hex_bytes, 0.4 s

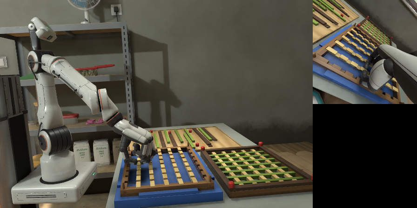R -88 366 918, -3 100 1, 100 3 5, 0, tips 25 51 155, 26 81 157, 9 64 89, -15 61 80, -32 59 72. Base. Camera 1171, -1 14 99, 100 6 0

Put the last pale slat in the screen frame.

8017FF7F9800800800FB47F176F8347F1869825800800800800800800800800800800800800
